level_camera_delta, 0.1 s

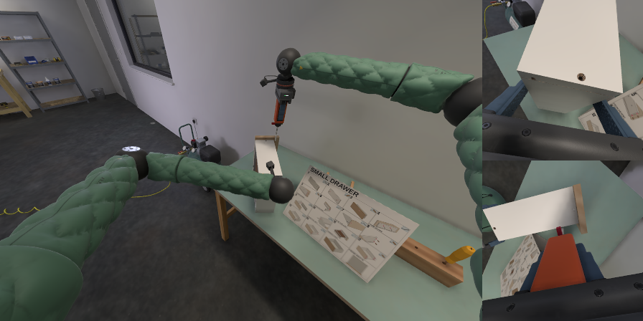R 173 316 723, 0 100 6, -1 -6 100, 42. L 126 557 525, -1 66 75, 100 0 1, 100. Base. Camera 802, 0 63 78, 100 0 0

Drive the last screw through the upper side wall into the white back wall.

R540499460500500500490 L501499499500500500490 B500500500
